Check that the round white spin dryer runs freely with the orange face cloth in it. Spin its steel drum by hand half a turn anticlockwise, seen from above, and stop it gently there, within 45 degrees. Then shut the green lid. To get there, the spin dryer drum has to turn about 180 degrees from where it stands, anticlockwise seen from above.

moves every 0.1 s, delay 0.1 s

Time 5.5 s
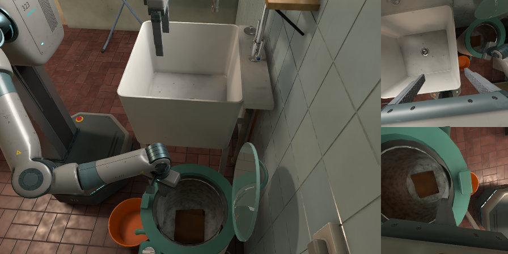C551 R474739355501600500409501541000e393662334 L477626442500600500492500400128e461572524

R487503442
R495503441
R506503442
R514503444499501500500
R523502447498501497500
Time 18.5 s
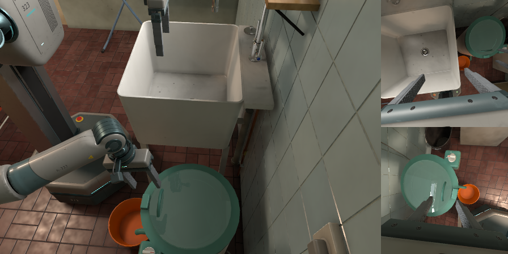C551 R465695344522597498403522508075e372637313 L477626442500600500492500400128e461572524

hold
hold
hold
hold
hold
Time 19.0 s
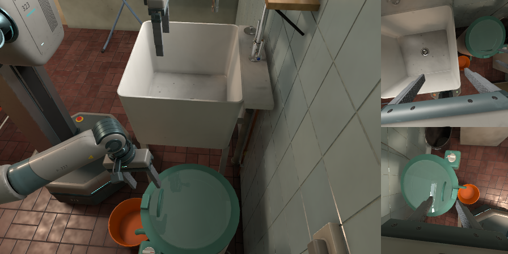C551 R465695344522597498403522508075e372637313 L477626442500600500492500400128e461572524

done
